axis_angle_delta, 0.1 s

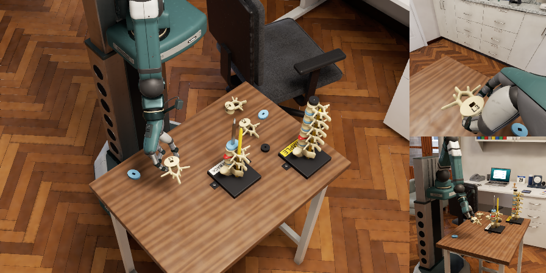R 444 -230 893, 49 26 -83, 21 -96 -18, 22, tips 15 22 124, 15 72 125, 7 45 63. Base. Camera 1212 -778 2183, -47 42 -78, 66 75 0

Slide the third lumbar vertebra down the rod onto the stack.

position: 1.9 3.5 5.4; rotation: 0.24 0.50 0.83 6.6; gripper: 0.6; thumb: 0.1 1.9 -0.5; index: 0.3 -2.0 -0.5; middle: 0.0 0.0 0.0
base: 0.0 0.0 0.0
